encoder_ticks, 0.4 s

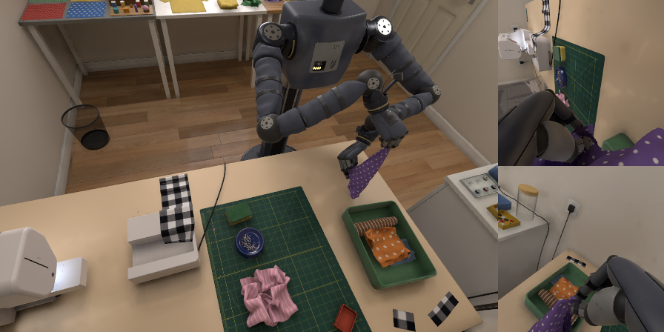R joints 67 17 -57 114 38 -91 66, 516 53 1107, 10 28 -95, 96 23 17, 0, tips 14 39 125, 17 52 126, 6 45 63, -10 43 56, -22 42 51. L joints 57 39 -84 117 34 -46 -33, 487 21 895, 72 -2 -70, 21 96 19, 0, tips 14 -38 125, 16 -52 126, 7 -45 63, -10 -43 56, -22 -42 51. Torso joints 729. Base. Camera 874 -573 1677, -54 23 -81, 28 96 8
2809,2240,1400,3348,2484,1014,2799,0,14,39,125,17,52,126,6,45,63,-10,43,56,-22,42,51,2691,2494,1089,3384,2436,1528,1673,0,14,-38,125,16,-52,126,7,-45,63,-10,-43,56,-22,-42,51,729,0,0,2048

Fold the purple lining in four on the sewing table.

2811,2241,1392,3322,2513,1061,2722,0,18,67,114,21,27,114,6,44,63,-11,43,56,-22,42,51,2690,2507,1100,3431,2461,1491,1708,0,17,-65,114,22,-27,114,7,-45,64,-10,-43,56,-21,-41,51,729,0,0,2048
